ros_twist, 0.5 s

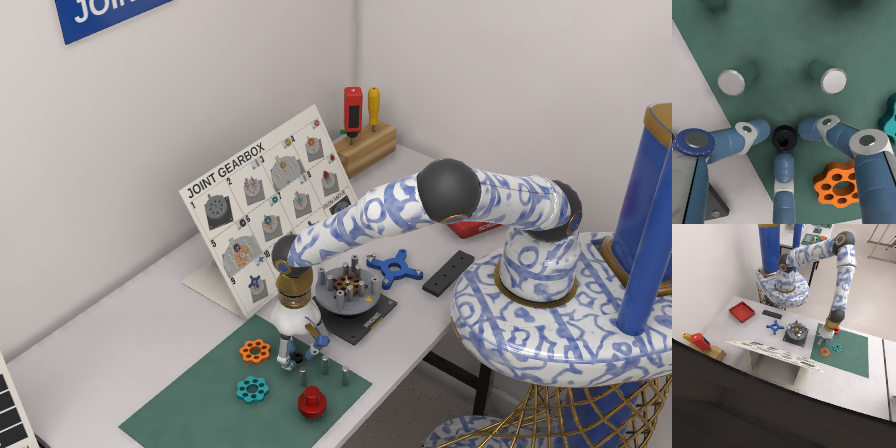R 532 2 14, 0 0 -100, 99 -14 0, 28, tips 0 -22 146, 20 11 146, -19 11 146. Base. Camera 663 1025 1148, -16 -77 -62, -98 20 0

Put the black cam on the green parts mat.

twist: {linear: {x: 0.000, y: 0.000, z: 0.000}, angular: {x: 0.00, y: 0.00, z: 0.00}}
gripper: {position: 0.018}
thumb: {thumb_x: 0.000, thumb_y: 0.016, thumb_z: -0.006}
index: {index_x: -0.021, index_y: -0.012, index_z: -0.008}
middle: {middle_x: 0.022, middle_y: -0.013, middle_z: -0.008}
cmd_vel: {linear: {x: 0.000, y: 0.000}, angular: {z: 0.000}}
